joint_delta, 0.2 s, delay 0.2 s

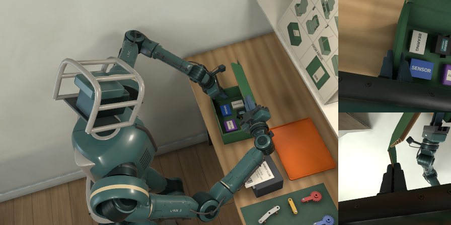R joints 51 -4 -41 60 111 -59 58, 517 187 246, -10 99 0, -68 -7 -73, 2. L joints 28 78 -52 115 45 -53 53, 447 387 41, 50 5 -86, 10 -99 0, 9. Torso joints 401. Base. Camera 352 -807 1591, -8 59 -80, 98 -8 -16

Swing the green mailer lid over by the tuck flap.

R457491527512463480176498 L501500500500501500497491
